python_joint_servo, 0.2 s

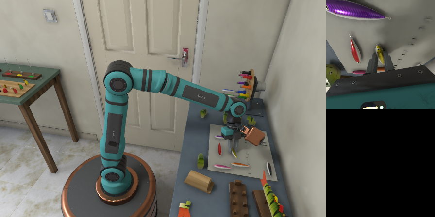R joints -15 5 108 -22 66 90, 692 93 24, 13 -31 -94, 91 40 0, 18. Base. Camera 518 -733 875, -18 77 -61, 97 22 0
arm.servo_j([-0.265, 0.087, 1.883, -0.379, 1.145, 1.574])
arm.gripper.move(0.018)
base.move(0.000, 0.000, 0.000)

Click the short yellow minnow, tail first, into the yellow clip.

arm.servo_j([-0.266, 0.086, 1.879, -0.378, 1.151, 1.572])
arm.gripper.move(0.000)
